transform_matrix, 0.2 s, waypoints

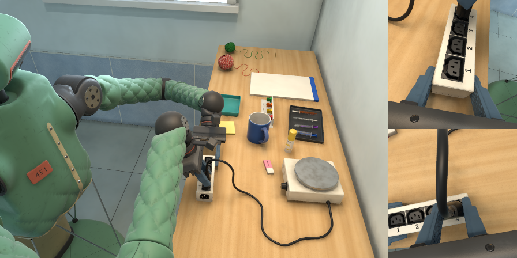R 579 157 82, 44 13 -89, 28 -96 0, 29. L 543 270 26, 22 -76 -62, -96 -28 0, 50. Base. Camera 774 -423 780, -29 71 -64, 93 37 0
right matrix: 0.851 0.283 0.441 0.579 0.250 -0.959 0.134 0.157 0.461 -0.004 -0.887 0.082; gripper: 0.029
left matrix: 0.169 -0.961 0.220 0.543 -0.592 -0.278 -0.756 0.270 0.788 -0.002 -0.616 0.026; gripper: 0.050
base: 0.000 0.000 0.000

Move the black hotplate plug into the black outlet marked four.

right matrix: 0.851 0.283 0.442 0.580 0.249 -0.959 0.134 0.156 0.461 -0.004 -0.887 0.079; gripper: 0.000
left matrix: 0.170 -0.961 0.219 0.543 -0.592 -0.278 -0.757 0.270 0.788 -0.001 -0.616 0.024; gripper: 0.040
